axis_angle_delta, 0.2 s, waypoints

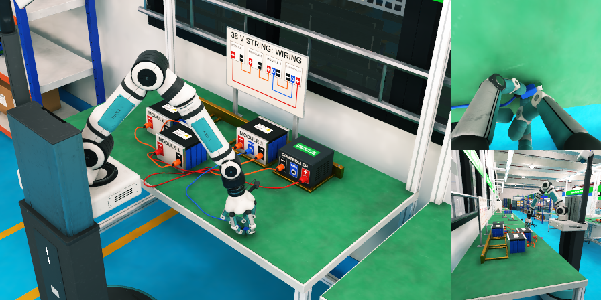R 370 -403 17, 10 -21 -97, -76 -65 6, 19, tips 0 -14 140, -20 6 93, 9 22 141, -11 12 146, -26 -8 108. Base. Camera -841 -1497 1394, 60 59 -54, 71 -71 1

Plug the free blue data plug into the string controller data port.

position: 0.0 0.0 0.0; rotation: 0.64 0.77 -0.05 0.1; gripper: 1.7; thumb: 0.0 0.9 -0.5; index: 0.0 0.0 0.0; middle: 0.0 0.0 0.0; ring: -0.5 -0.1 0.2; little: 0.0 0.0 0.0
base: 0.0 0.0 0.0
